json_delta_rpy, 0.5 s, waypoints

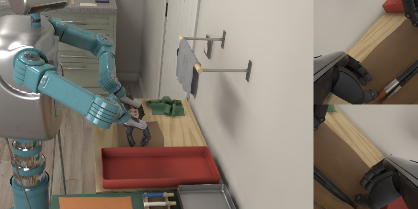R 467 -128 31, 7 0 -100, 100 5 7, 20, tips 15 29 124, 21 64 125, 4 65 126. L 463 50 31, 7 0 -100, -100 2 -7, 20, tips 15 -29 124, 21 -64 125, 4 -64 125. Base. Camera 262 -1662 1019, 15 87 -46, 99 -14 8

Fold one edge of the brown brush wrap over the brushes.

{"right": {"position": {"x": -2.4, "y": 3.0, "z": 3.0}, "rotation": {"roll": -0.2, "pitch": -0.7, "yaw": 1.5}, "thumb": {"thumb_x": 0.2, "thumb_y": -0.7, "thumb_z": 0.0}, "index": {"index_x": -0.2, "index_y": 0.6, "index_z": -0.1}, "middle": {"middle_x": 0.5, "middle_y": 0.0, "middle_z": 0.2}}, "left": {"position": {"x": -2.4, "y": -1.6, "z": 2.9}, "rotation": {"roll": 0.1, "pitch": -0.9, "yaw": -1.5}, "thumb": {"thumb_x": -0.3, "thumb_y": 0.5, "thumb_z": 0.1}, "index": {"index_x": 0.0, "index_y": 0.1, "index_z": 0.0}, "middle": {"middle_x": 0.0, "middle_y": 0.1, "middle_z": 0.0}}}
